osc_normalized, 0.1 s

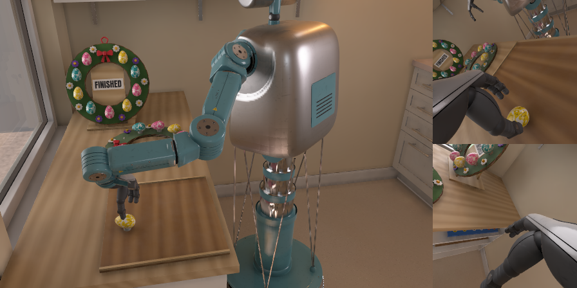R 442 -201 202, 0 0 -100, 100 0 0, 96, tips 15 -12 123, 21 106 124, 4 106 125. L 121 634 84, 0 0 -100, -50 86 0, 62, tips 15 -9 125, 24 -85 126, 6 -85 126. Base. Camera -642 1150 719, 58 -69 -44, -77 -64 -1

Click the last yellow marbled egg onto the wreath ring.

[0.000, 0.000, 0.000, 0.000, 0.000, 0.000, -1.00, 0.000, 0.000, 0.000, 0.000, 0.000, 0.000, 0.000, 0.000, 0.000, 0.000, 0.000, 0.000, 0.000, 0.000, 0.000, -0.29, 0.000, 0.000, 0.000, 0.000, 0.000, 0.000, 0.000, 0.000, 0.000, 0.004, 0.012, 0.000]
